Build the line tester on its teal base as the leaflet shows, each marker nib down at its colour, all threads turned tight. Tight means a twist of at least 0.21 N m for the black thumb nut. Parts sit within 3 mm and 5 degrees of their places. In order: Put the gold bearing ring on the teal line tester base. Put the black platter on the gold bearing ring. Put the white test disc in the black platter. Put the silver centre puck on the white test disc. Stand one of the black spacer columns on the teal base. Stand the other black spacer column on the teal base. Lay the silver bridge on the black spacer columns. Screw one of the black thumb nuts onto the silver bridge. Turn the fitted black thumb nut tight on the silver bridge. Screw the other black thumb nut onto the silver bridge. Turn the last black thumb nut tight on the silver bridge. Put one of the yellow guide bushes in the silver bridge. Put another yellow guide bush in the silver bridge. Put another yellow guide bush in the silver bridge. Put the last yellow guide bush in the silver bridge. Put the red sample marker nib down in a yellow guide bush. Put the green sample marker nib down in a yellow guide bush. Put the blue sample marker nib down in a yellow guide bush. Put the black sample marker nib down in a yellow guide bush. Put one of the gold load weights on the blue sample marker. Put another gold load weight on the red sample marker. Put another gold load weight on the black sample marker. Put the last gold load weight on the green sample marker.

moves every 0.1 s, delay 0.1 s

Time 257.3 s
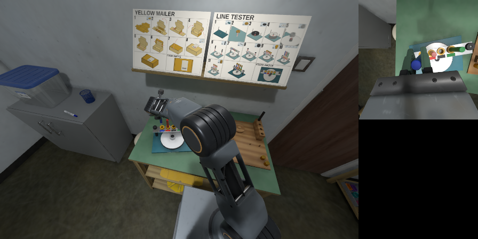C548 R471635387499580560600500502015e516557295

hold
hold
hold
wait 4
R500504500501500499500
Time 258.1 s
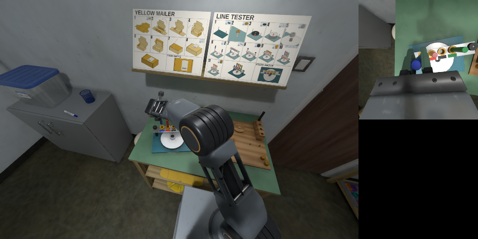C548 R471637387499580560600500502015e515558296

R500508500
R500513500
R501516500
R501518500
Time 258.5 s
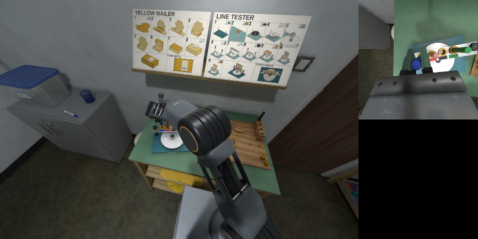C548 R471641387499579561600499502015e514559297

R500519500
R500523500
R500527500
R500524500
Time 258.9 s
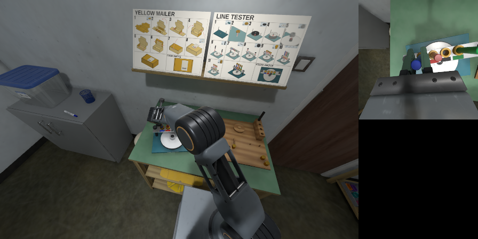C548 R471651387499579561600499502015e512563299

R500518500
R500512500
R500508500
R500504500
